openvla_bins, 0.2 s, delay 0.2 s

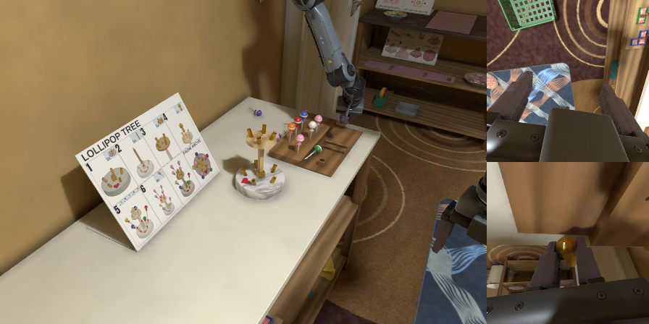R 407 -169 1577, 10 44 89, -98 -12 17, 25. L 374 163 655, -1 82 57, -68 -42 60, 94. Base. Camera 814, 1 -82 -57

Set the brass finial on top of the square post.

128 126 126 129 128 128 0 128 128 128 128 128 128 255 128 128 128
